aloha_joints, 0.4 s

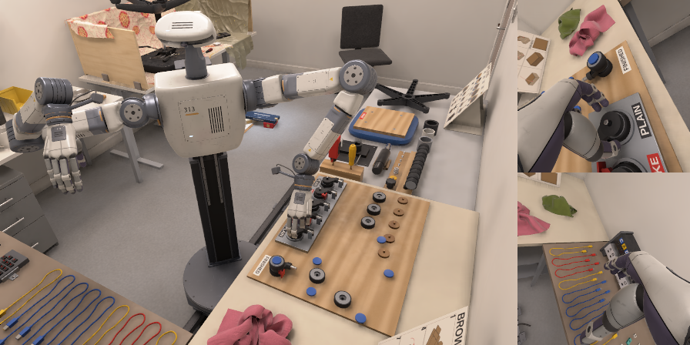R joints 25 86 18 130 91 -98 39, 380 -364 416, 0 0 -100, 100 0 0, 96, tips 15 -12 123, 21 106 124, 4 106 125, -13 107 122, -28 104 102. L joints -61 133 8 133 -13 -33 117, 389 233 62, 1 1 -100, -85 53 0, 56, tips 15 -11 125, 23 -82 125, 6 -82 125, -10 -41 62, -22 -39 56. Torso joints 729. Base. Camera 1268 -71 959, -80 17 -58, 25 97 -5
[-1.063, 2.329, 0.141, 2.318, -0.228, -0.580, 2.044, 0.58, 0.015, -0.011, 0.125, 0.023, -0.082, 0.125, 0.006, -0.082, 0.125, -0.010, -0.041, 0.062, -0.022, -0.039, 0.056, 0.441, 1.502, 0.321, 2.272, 1.594, -1.703, 0.685, 1.00, 0.015, -0.012, 0.123, 0.021, 0.106, 0.124, 0.004, 0.106, 0.125, -0.013, 0.107, 0.122, -0.028, 0.104, 0.102, 0.729, 0.000, 0.000, 0.000]

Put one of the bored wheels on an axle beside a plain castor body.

[-0.772, 2.343, 0.022, 2.389, -0.107, -0.446, 2.003, 0.62, 0.015, -0.009, 0.124, 0.023, -0.084, 0.125, 0.006, -0.084, 0.125, -0.010, -0.041, 0.065, -0.021, -0.039, 0.059, 0.441, 1.515, 0.314, 2.272, 1.599, -1.691, 0.688, 1.00, 0.015, -0.012, 0.123, 0.021, 0.106, 0.124, 0.004, 0.106, 0.125, -0.013, 0.107, 0.122, -0.028, 0.104, 0.102, 0.729, 0.000, 0.000, 0.000]
